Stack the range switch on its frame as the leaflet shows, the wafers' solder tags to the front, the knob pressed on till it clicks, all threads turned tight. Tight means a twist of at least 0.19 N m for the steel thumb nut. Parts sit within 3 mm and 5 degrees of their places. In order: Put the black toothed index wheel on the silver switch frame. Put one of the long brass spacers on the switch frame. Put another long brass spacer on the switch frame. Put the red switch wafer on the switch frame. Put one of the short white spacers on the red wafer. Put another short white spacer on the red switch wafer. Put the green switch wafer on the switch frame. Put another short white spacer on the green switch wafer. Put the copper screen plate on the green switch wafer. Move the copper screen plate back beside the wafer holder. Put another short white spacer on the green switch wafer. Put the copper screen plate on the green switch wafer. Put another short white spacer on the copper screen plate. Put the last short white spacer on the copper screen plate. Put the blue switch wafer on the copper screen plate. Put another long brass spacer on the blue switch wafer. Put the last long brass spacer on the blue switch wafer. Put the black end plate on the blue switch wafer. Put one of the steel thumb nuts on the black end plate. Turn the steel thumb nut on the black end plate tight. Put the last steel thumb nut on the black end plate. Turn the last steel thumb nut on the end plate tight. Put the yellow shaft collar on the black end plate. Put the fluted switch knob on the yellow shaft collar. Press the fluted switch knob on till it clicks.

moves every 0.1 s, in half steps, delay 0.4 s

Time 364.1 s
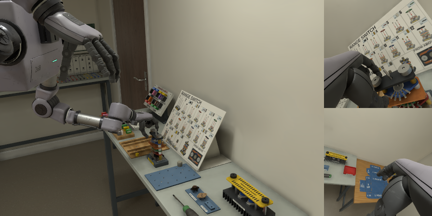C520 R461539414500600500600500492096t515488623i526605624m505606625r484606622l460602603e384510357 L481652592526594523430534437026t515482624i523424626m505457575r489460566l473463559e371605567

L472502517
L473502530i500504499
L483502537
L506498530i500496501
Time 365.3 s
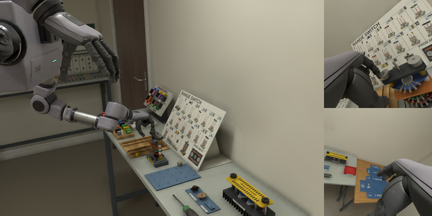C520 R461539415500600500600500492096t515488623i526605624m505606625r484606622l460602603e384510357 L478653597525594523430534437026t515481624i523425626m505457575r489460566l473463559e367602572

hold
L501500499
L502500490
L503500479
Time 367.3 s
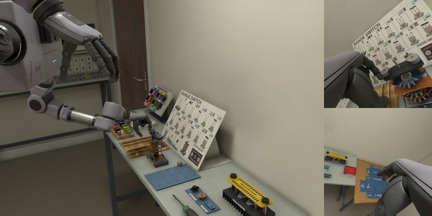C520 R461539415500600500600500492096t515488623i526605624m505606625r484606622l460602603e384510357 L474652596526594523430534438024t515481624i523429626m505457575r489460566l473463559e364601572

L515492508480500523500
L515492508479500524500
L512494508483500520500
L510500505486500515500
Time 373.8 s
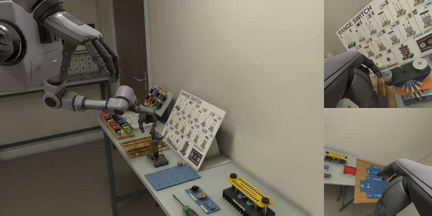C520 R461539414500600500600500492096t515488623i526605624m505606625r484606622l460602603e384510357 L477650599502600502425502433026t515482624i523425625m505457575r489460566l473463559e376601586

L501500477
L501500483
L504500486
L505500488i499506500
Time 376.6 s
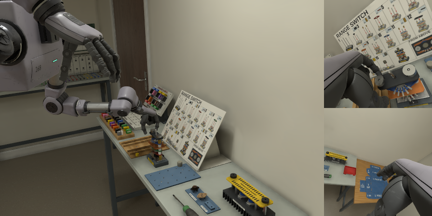C520 R461539415500600500600500492096t515488623i526605624m505606625r484606622l460602603e384510357 L480650593502600502426503433027t515482624i523422626m505457575r489460566l473463559e379605577

L492504491
Li498526493
L492504491i498526493
L493504490i498526493
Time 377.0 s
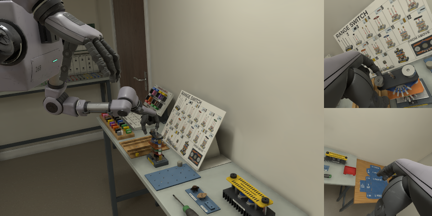C520 R461539415500600500600500492096t515488623i526605624m505606625r484606622l460602603e384510357 L481650593502600502426503433027t515482624i523423626m505457575r489460566l473463559e379605576

L492504488i498526493
L489504491
hold
hold
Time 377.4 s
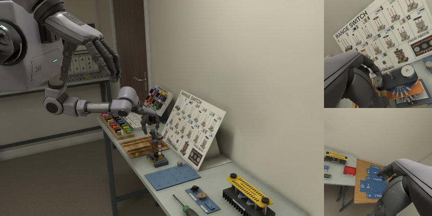C520 R461539415500600500600500492096t515488623i526605624m505606625r484606622l460602603e384510357 L481650593502600502426503433026t515482624i523425626m505457575r489460566l473463559e379605576

hold
L496504496
L503504494
L508504490i498522493
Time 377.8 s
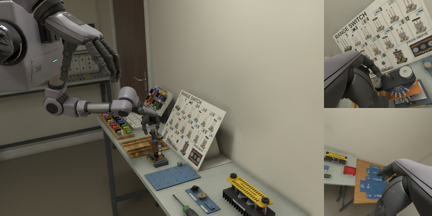C520 R461539415500600500600500492096t515488623i526605624m505606625r484606622l460602603e384510357 L481650592502600502425503434025t515482624i523426626m505457575r489460566l473463559e379606575

L509500495i499510496
L510486499i501489504
L506476503i502479506
L496480525i502480506
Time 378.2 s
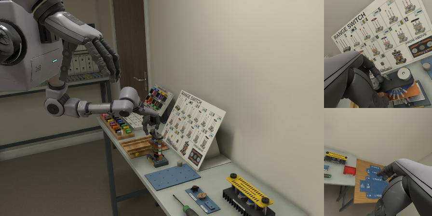C520 R461539414500600500600500492096t515488623i526605624m505606625r484606622l460602603e384510357 L483650591502600501425502434016t515482624i521444621m505457575r489460566l473463559e381606574

L488490543i501488503
L469498544
L459504529i500498500
L470516511
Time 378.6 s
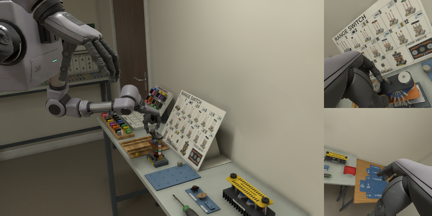C520 R461539414500600500600500492096t515488623i526605624m505606625r484606622l460602603e384510357 L484647591502600502425502433021t515481624i522434624m505457575r489460566l473463559e383607574

L490526501
L500520497
L500506497
L500500500
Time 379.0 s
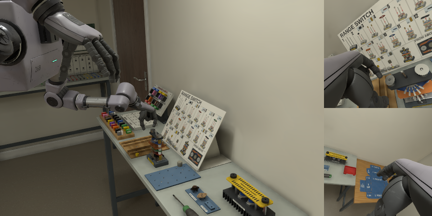C520 R461539415500600500600500492096t515488623i526605624m505606625r484606622l460602603e384510357 L477647599502600502425502433025t515482624i523426626m505457575r489460566l473463559e377601587

hold
hold
hold
L500500492
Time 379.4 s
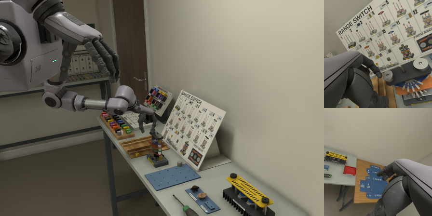C520 R461539415500600500600500492096t515488623i526605624m505606625r484606622l460602603e384510357 L477650599502600502425502433026t515482624i523425626m505457575r489460566l473463559e375601586

L501500480
L501500477
L501500483
L504500486
L506500486i499504499
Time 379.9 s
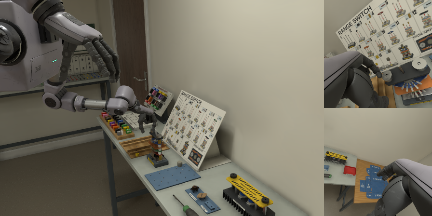C520 R461539415500600500600500492096t515488623i526605624m505606625r484606622l460602603e384510357 L477650598502600502425502433026t515482624i523425626m505457575r489460566l473463559e376601585

L508500488i499506499
Li499508499
Li499509499
Li499509499
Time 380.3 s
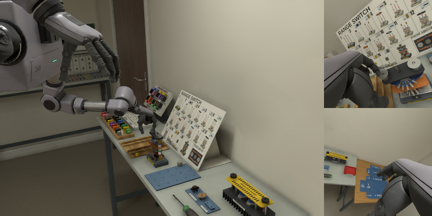C520 R461539415500600500600500492096t515488623i526605624m505606625r484606622l460602603e384510357 L477650596501600502426502433028t515482624i523421626m505457575r489460566l473463559e376603580

Li499510499
L508500488i499511499
L511500488
L512500489i499512499
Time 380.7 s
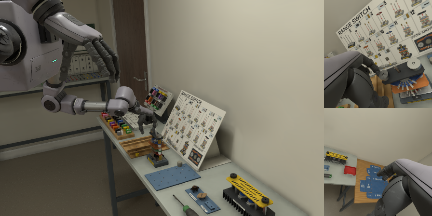C520 R461539415500600500600500492096t515488623i526605624m505606625r484606622l460602603e384510357 L477650596501600503426502432028t515482624i523421626m505457575r489460566l473463559e376604579

L511500488
Li499511498
hold
hold
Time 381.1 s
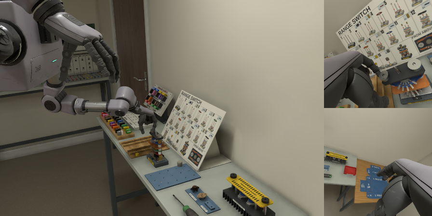C520 R461539415500600500600500492096t515488623i526605624m505606625r484606622l460602603e384510357 L477650596501600503427503432027t515482624i523423626m505457575r489460566l473463559e377604579

Li499510498
L509500486
L512500486
L512500486i499510498
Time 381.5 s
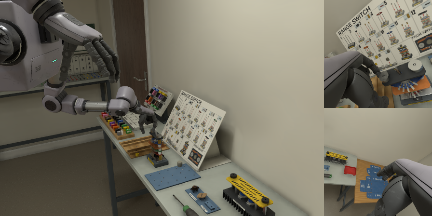C520 R461539415500600500600500492096t515488623i526605624m505606625r484606622l460602603e384510357 L478650596501600503427503432026t515482624i523425626m505457575r489460566l473463559e377604579

Li499510498
L508500488
hold
hold
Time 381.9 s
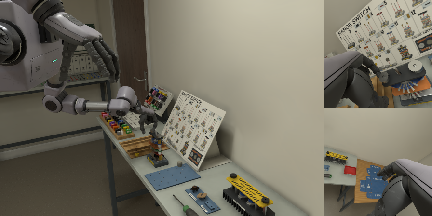C520 R461539415500600500600500492096t515488623i526605624m505606625r484606622l460602603e384510357 L478650596501600503427503432026t515482624i523425626m505457575r489460566l473463559e378604580

L508500488
L509500486
hold
L506500486
Li499510499
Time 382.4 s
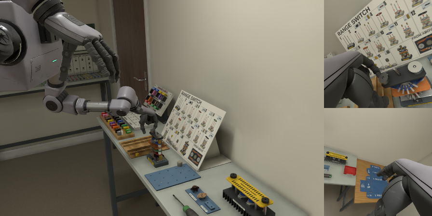C520 R461539415500600500600500492096t515488623i526605624m505606625r484606622l460602603e384510357 L479651596501600503426502432025t515482624i523426625m505457575r489460566l473463559e378604580

hold
hold
L496502490
L496502487
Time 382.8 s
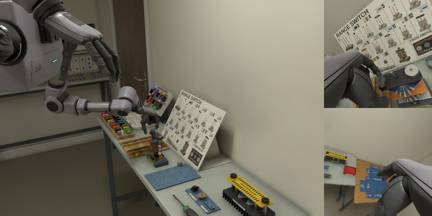C520 R461539414500600500600500492096t515488623i526605624m505606625r484606622l460602603e384510357 L481650595502600502426503433026t515482624i523425625m505457575r489460566l473463559e379605579

L496502487
hold
Li499513497
hold
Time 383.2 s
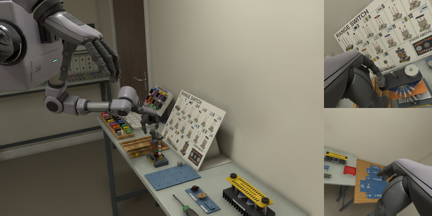C520 R461539415500600500600500492096t515488623i526605624m505606625r484606622l460602603e384510357 L480650595502600502426503433026t515482624i523425626m505457575r489460566l473463559e379605578

Li499514497
L496502493
L495502488i499515497
L495502486
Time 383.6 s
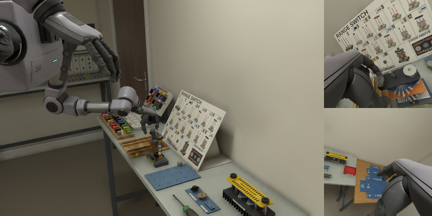C520 R461539415500600500600500492096t515488623i526605624m505606625r484606622l460602603e384510357 L480650594502600502426503433027t515482624i523423626m505457575r489460566l473463559e379605577

L495502486i498516497
Li498518496
L493504495
Li498516497
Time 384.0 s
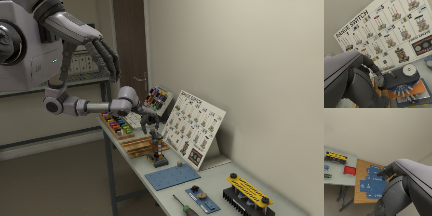C520 R461539415500600500600500492096t515488623i526605624m505606625r484606622l460602603e384510357 L480650594502600502426503433027t515482624i523422626m505457575r489460566l473463559e379605577

hold
Li498516497
L499504499
L507504499
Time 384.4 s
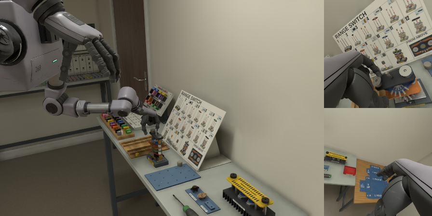C520 R461539414500600500600500492096t515488623i526605624m505606625r484606622l460602603e384510357 L481650592502600502425503434026t515482624i523425625m505457575r489460566l473463559e379606575

L511502498
L511500498i499510498
L509488498i499505499
L504476504i500496501
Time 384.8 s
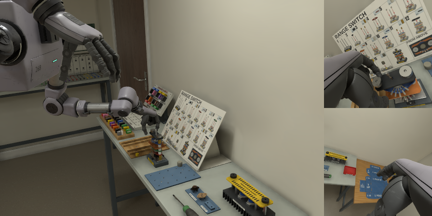C520 R461539415500600500600500492096t515488623i526605624m505606625r484606622l460602603e384510357 L481650592502600502425503434025t515482624i523427625m505457575r489460566l473463559e380606575

L496478522i501488503
L484490542i501487502
L468498539
L460504525
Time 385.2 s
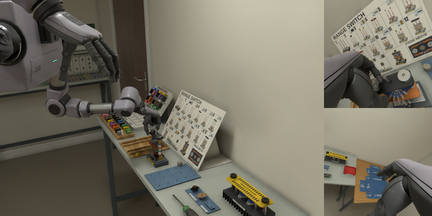C520 R461539414500600500600500492096t515488623i526605624m505606625r484606622l460602603e384510357 L484650591501600502425502433018t515482624i522440623m505457575r489460566l473463559e382607574

L471516510
L490526501
L500520494
hold
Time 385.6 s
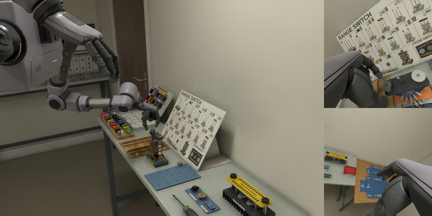C520 R461539415500600500600500492096t515488623i526605624m505606625r484606622l460602603e384510357 L481646598502600502425502433025t515481624i523427625m505457575r489460566l473463559e379602585

hold
hold
L500500492
L501500483
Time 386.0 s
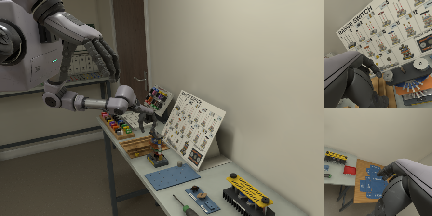C520 R461539414500600500600500492096t515488623i526605624m505606625r484606622l460602603e384510357 L477650599502600502425502433025t515481624i523426625m505457575r489460566l473463559e376601586

L501500480
L502500485
L508500488i500502500
L509500489
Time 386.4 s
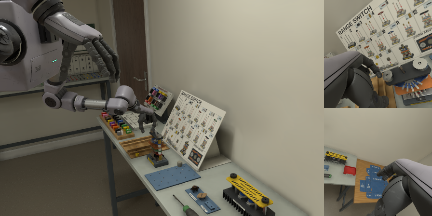C520 R461539415500600500600500492096t515488623i526605624m505606625r484606622l460602603e384510357 L477650598502600502425502433025t515481624i523426625m505457575r489460566l473463559e376601585

L508500490i499505500
Li499506500
Li499507500
Li499508500
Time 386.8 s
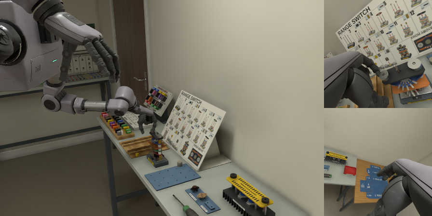C520 R461539415500600500600500492096t515488623i526605624m505606625r484606622l460602603e384510357 L477650596501600502426502433027t515482624i523422625m505457575r489460566l473463559e376603580

Li499509499
L505502490i499510499
L506502486
L508502485i499511498
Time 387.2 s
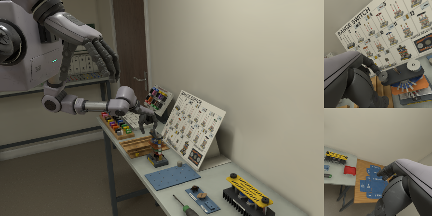C520 R461539415500600500600500492096t515488623i526605624m505606625r484606622l460602603e384510357 L478650596501600502426502433028t515482624i523421626m505457575r489460566l473463559e377604580

L507502483
Li499512498
L505500485i499513498
Li499514498
